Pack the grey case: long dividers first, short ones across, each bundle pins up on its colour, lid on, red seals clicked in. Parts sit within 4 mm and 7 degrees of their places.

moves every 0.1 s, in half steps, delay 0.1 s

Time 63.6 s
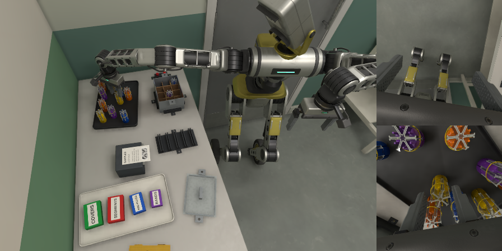C555 R413716451500600500410500543040e480642432 L603662364500600500400500499110e668619394

hold
R500500500
hold
R500500500500500500488
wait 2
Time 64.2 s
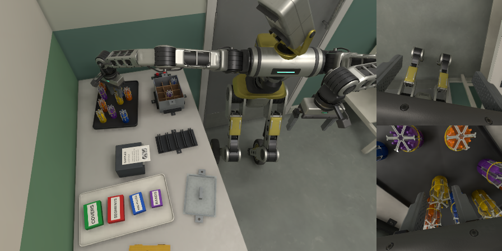C555 R413717451500600500410500543031e480643432 L603662364500600500400500499110e668619394

hold
R500498500500500500496
R500484500
R500464500
R501436498
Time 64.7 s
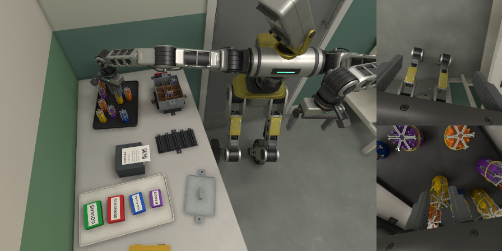C555 R413714451500600500410500543031e480642432 L603662364500600500400500499110e668619394

R505416499
R527420505500504500500
R553438512500508500500
R584460519500512500500
